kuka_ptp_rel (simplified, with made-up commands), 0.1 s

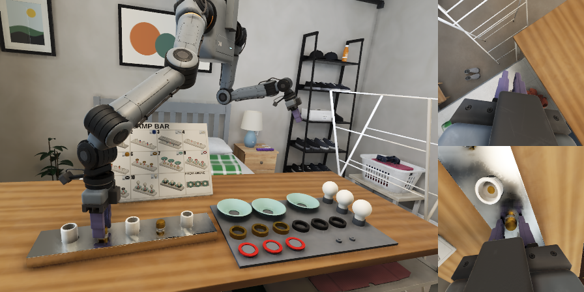R joints 32 40 132 41 59 -28 153, 78 -724 51, 0 1 -100, 47 -88 -1, 33. L joints -14 10 1 124 -5 -82 4, 437 301 271, 47 13 -87, -4 -98 -17, 14. Torso joints 779. Base. Camera 559 -1138 446, -37 90 -26, 92 40 8

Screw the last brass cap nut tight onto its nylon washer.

R: PTP_REL {A1 -1.59, A2 -1.46, A3 -4.11, A4 -0.24, A5 -0.33, A6 -3.94, A7 -7.52}
L: PTP_REL {A1 -0.04, A2 0.05, A3 -0.05, A4 -0.07, A5 0.03, A6 0.11, A7 0.05}
